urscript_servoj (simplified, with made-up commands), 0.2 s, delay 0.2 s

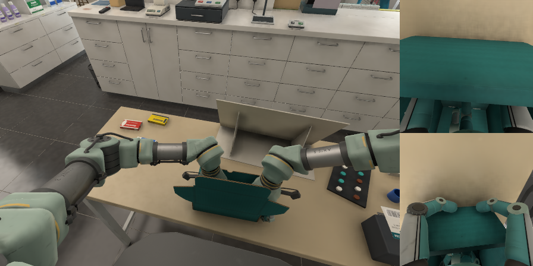R joints 87 21 -129 98 -106 57 89, 427 -102 8, -11 7 -99, -88 47 13, 41, tips 0 -27 133, 24 14 133, -26 15 133. L joints 58 23 -86 94 -141 90 79, 443 40 0, -4 -17 -98, 82 56 -13, 0, tips 0 8 128, 6 -5 129, -7 -4 130. Torso joints 482. Base. Camera 104 19 670, 68 16 -71, 23 -97 0
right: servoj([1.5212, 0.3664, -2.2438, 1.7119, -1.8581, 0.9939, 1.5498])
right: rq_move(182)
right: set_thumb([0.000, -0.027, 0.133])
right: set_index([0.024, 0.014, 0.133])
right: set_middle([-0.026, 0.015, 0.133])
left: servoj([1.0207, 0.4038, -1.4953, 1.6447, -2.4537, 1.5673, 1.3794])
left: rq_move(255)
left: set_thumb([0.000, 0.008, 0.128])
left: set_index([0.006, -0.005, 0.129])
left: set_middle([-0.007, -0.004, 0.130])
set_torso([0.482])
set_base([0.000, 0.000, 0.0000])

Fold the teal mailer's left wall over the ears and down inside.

right: servoj([1.5239, 0.3735, -2.2446, 1.7130, -1.8549, 0.9942, 1.5411])
right: rq_move(223)
right: set_thumb([0.000, -0.018, 0.129])
right: set_index([0.010, 0.006, 0.127])
right: set_middle([-0.012, 0.007, 0.125])
left: servoj([1.0077, 0.4019, -1.4959, 1.6311, -2.4489, 1.5565, 1.3730])
left: set_thumb([0.000, 0.008, 0.130])
left: set_index([0.004, -0.003, 0.129])
left: set_middle([-0.005, -0.003, 0.129])
set_base([0.000, 0.000, 0.0002])
